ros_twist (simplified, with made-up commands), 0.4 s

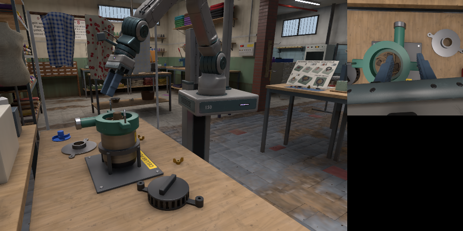R 379 -524 247, 16 -46 -87, -94 -35 1, 44. Base. Camera 1102 -508 355, -93 26 -27, 28 96 -1

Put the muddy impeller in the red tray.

twist: {linear: {x: 0.084, y: 0.071, z: 0.017}, angular: {x: -0.04, y: 0.00, z: 0.20}}
gripper: {position: 0.044}
cmd_vel: {linear: {x: 0.000, y: 0.000}, angular: {z: 0.000}}
